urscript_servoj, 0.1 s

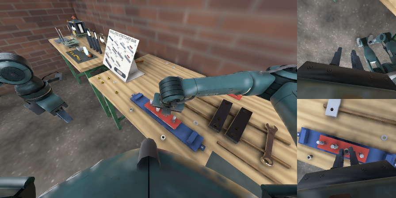R joints 88 29 -93 125 -117 97 -69, 402 -85 89, 41 -11 -91, -27 -96 0, 18. L joints 97 82 -91 129 95 -94 20, 330 330 127, 0 0 -100, -45 -89 -1, 29. Torso joints 378. Base. Head 0 46. Camera 110 0 457, 70 0 -72, 0 -100 0
servoj([1.5284, 0.5050, -1.6213, 2.1860, -2.0496, 1.6942, -1.2016]) # right
rq_move(214) # right
servoj([1.6947, 1.4398, -1.5805, 2.2540, 1.6494, -1.6486, 0.3483]) # left
rq_move(187) # left
set_torso([0.378])
set_base([0.000, 0.000, 0.0000])
set_head([0.0022, 0.8005])

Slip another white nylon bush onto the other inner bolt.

servoj([1.5221, 0.5044, -1.6284, 2.1849, -2.0604, 1.6895, -1.1988]) # right
rq_move(255) # right
set_base([0.000, 0.000, 0.0001])
